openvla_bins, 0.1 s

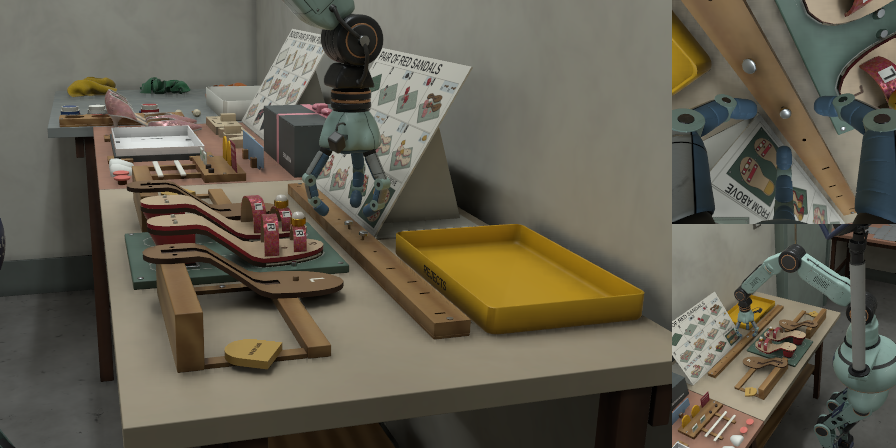R 21 -26 1305, -1 96 27, -72 -19 66, 63, tips 0 -37 140, 36 21 143, -35 20 143. Base. Camera 377, 1 -96 -27

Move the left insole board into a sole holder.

123 122 126 127 130 133 173 128 128 128 128 128 128 128 128 128 128 128 128
